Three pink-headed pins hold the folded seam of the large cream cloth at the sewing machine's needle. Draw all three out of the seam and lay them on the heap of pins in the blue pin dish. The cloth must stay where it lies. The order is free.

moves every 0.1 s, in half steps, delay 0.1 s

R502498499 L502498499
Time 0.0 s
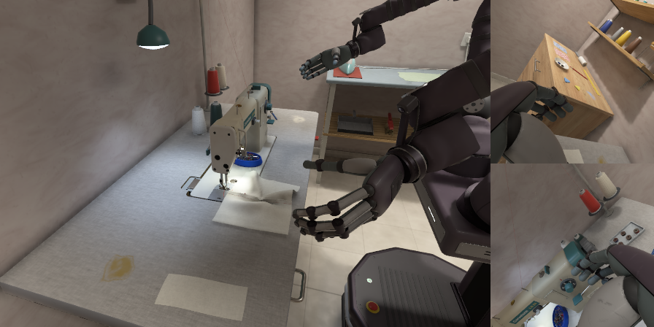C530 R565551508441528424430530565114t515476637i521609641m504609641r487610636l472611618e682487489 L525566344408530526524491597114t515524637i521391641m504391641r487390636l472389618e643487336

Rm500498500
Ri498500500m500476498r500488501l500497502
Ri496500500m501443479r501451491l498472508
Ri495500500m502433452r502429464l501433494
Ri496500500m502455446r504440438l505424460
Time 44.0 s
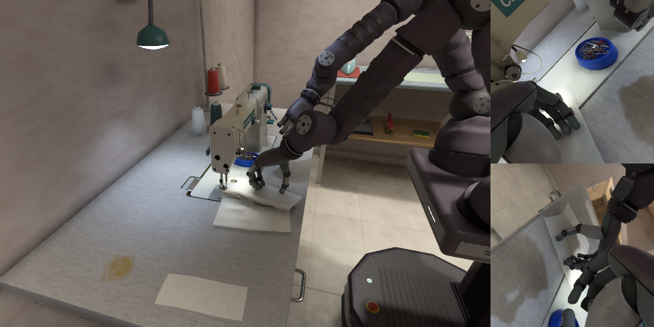C530 R533603460452586513473500404000t517530622i517553623m507535580r491533570l478532562e634498491 L520621421500600500586500449050t515491640i521426641m504425641r487425636l473422621e604499393

hold
Lt500496500i500502500m500501500r500506500l500506500
Lt501484498i500508498m500504499
Lt502472495i499514497m500507498
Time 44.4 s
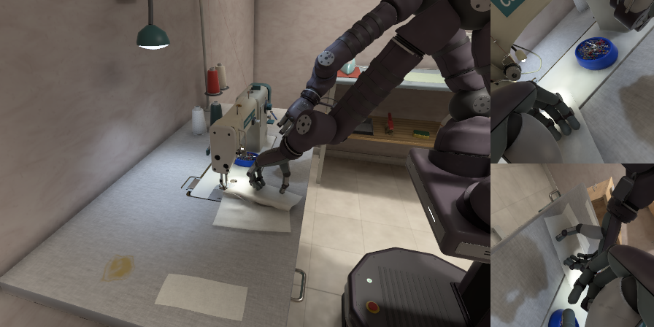C530 R532603460452586513473500404000t517530622i517553623m507535580r491533570l478532562e634498491 L520621421500600500586500449049t515490639i521427640m504426640r487428636l473425621e604499393

Lt502469494i499515496m500509498r500502500l500502500
Lt502477494i499514497m500510498r500505500l500506500
R502498499 Lt500491498i500509499m500509500r500508500l500509500
L502502499t499503502i500504501m500506501r500510500l500510500
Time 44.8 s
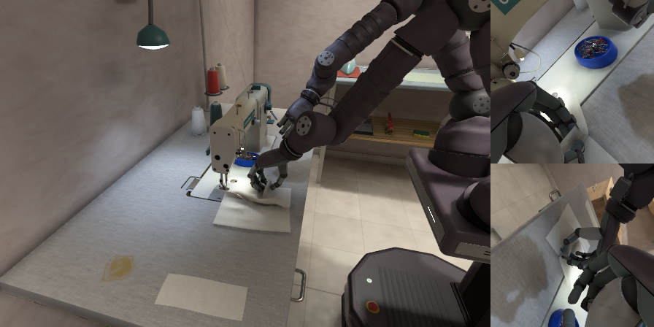C530 R532603460452586513473500404000t517530622i517553623m507535580r491533570l478532562e635498491 L520621421500600500586500449002t517458633i520444637m504437638r487433636l473431621e604499393

L502504499t499507504i500501502r500509500l500508500
Lt499508504m500502502r500507500l500506500
Lt499507503i501499502r500505500l500505500
L503506498r500504500l500504500
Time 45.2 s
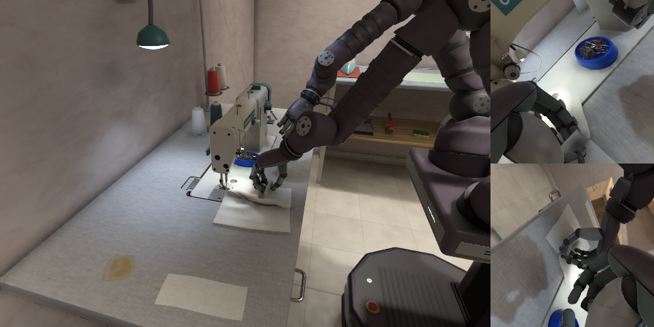C530 R532602460452586513473500404000t517530622i517553623m507535580r491533570l478532562e634498491 L519621421499600501586501449004t516463637i520447638m504442639r487444636l473441621e604499394

Lt499506502m500501501r500503500l500503500
Lt499506502m500500501r500501500
Lt499509502i500495502m500497501r500496500l500496500
L505506496t499514502i500491502m500494501r500490500l500492500
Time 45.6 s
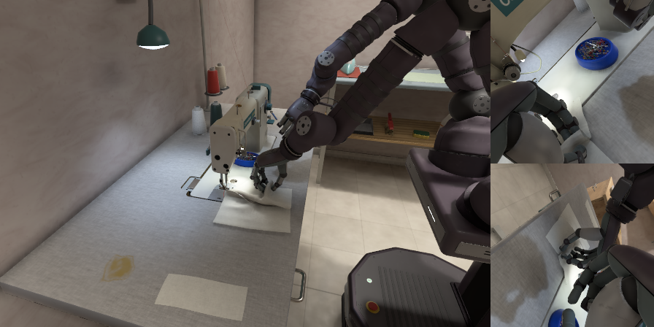C530 R532603460452586513473500404000t517530622i517553623m507535580r491533570l478532562e634498491 L519621422499600501586501449004t516465637i521447639m504444639r487447636l473445621e604499393

Lt499515502i500490502m500493501r500490500
Lt500514502i500490502m500494501r500492500l500492500
L503506498t500512502i500492502m500495501
Lt500510501i501493501
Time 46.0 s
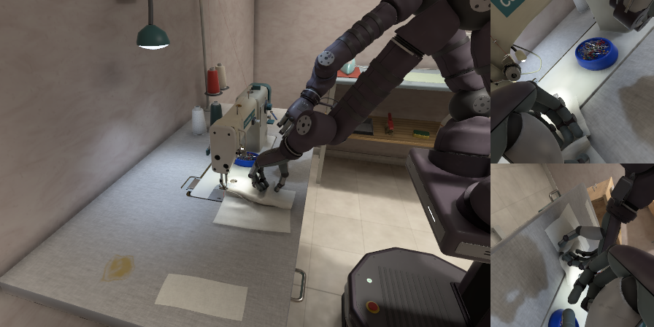C530 R532603460452586513473500404000t517530622i517553623m507535580r491533570l478532562e634498491 L520621422499600501586501449023t515476639i521439640m504437640r487436636l473435621e604499393

Lt500509501i501494501
Lt500498500i500501500m500501500r500506500l500505500
L503506498t501484497i499508498m500504498
Lt502472493i499514496m500507497
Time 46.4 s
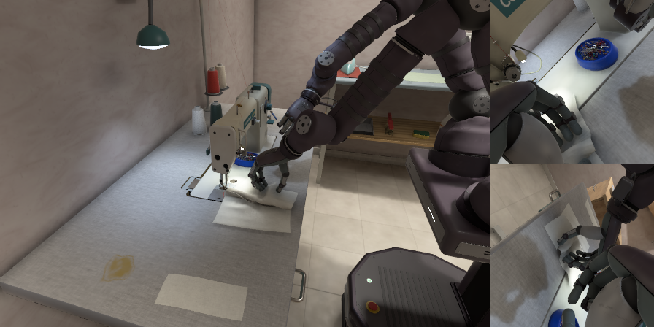C530 R532603460452586513473500404000t517530622i517553623m507535580r491533570l478532562e634498491 L520621422500600500586500449030t515481639i521436640m504435641r487438636l473436621e604499393

L503504498t503469491i499515495m500508497
Li500511496m500507498r500502500l500502500
L503502498t502486495i500510497m500505499r500503500l500504500
Lm500504500r500504500l500505500
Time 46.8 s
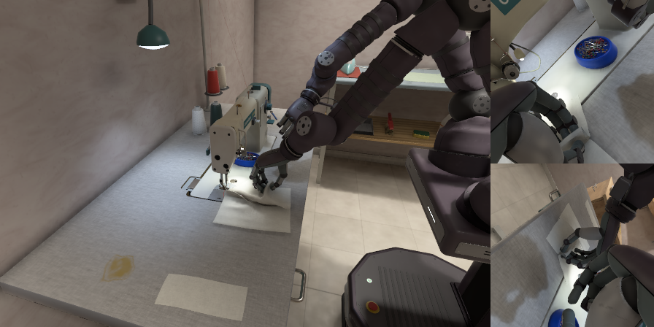C530 R532603460452586513473500404000t517530622i517553623m507535580r491533570l478532562e634498491 L520621421500600500586500449000t516459635i521445638m504444637r487442636l473439621e604499393

L502504499t501489497i499510498r500504500
Lt500492498i499508498m500502501r500503500l500503500
L502506499t500496499i499506499m500501501r500503500l500503500
Lt500489496i499510497m500503500
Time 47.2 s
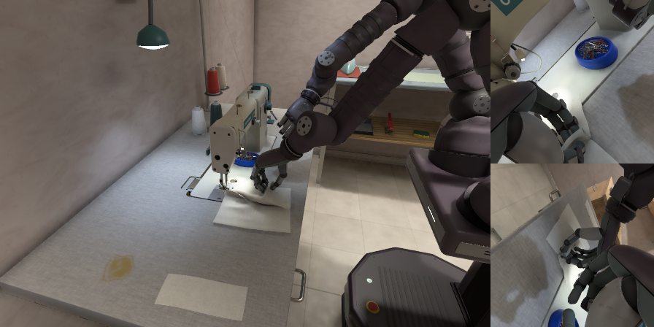C530 R532602460452586513473500404000t517530622i517553623m507535580r491533570l478532562e634498491 L520621421499600501586501449000t517460636i521446639m504446638r487447636l473444621e604499393

Lt501488496r500502500
Lt501482493i499513495m500505498l500501500
L503506498t502480492i499514495r500501500
Lr500501500l500501500
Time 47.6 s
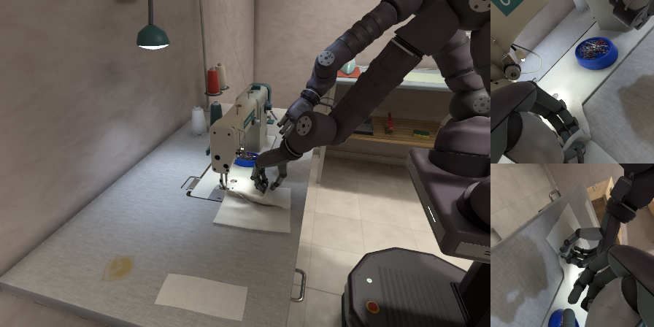C530 R532603460452586513473500404000t517530622i517553623m507535580r491533570l478532562e634498491 L520621421499600501586501449000t516460636i521447639m504448638r487449636l473446621e604499393

Lm500504499r500501500l500501500
L502506499t501479491i499515494m500505498r500502500l500502500
Li498516494
Li498516494
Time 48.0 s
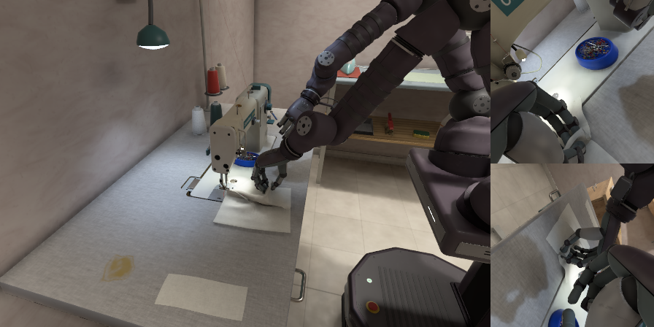C530 R532603460452586513473500404000t517530622i517553623m507535580r491533570l478532562e634498491 L520621421499600501586501449000t517460637i521447639m504450638r487450636l473448621e604499393

Lt501478491
L503506498r500501500l500501500
Li499516493m501504498
Li499517493
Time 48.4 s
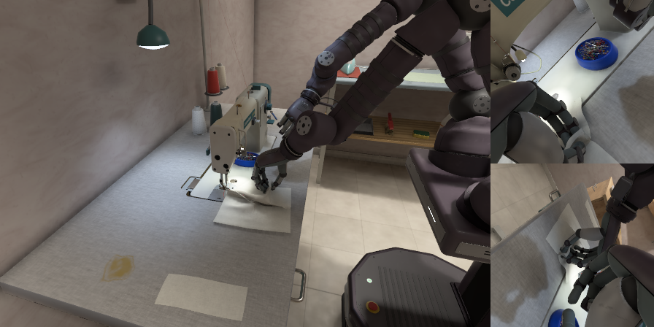C530 R532603460452586513473500404000t517530622i517553623m507535580r491533570l478532562e634498491 L520621421499600501586501449000t516460637i520447640m504450638r487451636l473449621e604499393

L502498493502500496500
L502488489506500495500
L499476481513498491500t502477490m500505498r500501500
L494462475519496489500l500501500e476486379
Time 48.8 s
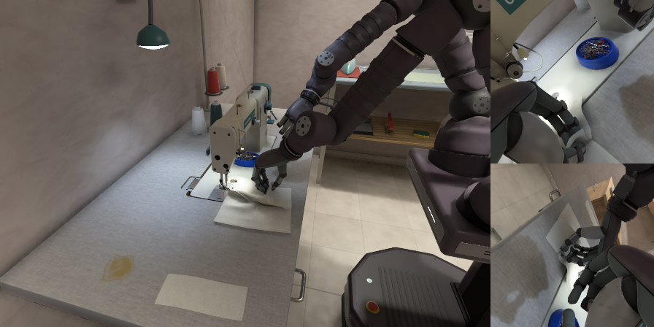C530 R532603460452586513473500404000t517530622i517553623m507535580r491533570l478532562e634498491 L520620421501600503586500449000t517459637i521446640m505450638r487452636l473449621e603499390

L492454469523496488500i498518493e474492348
L492458469525496487500e473504341
L490458470525496490500r500501500e478514348
L487460472523496491500t502477490i498519492m500505499l500501500
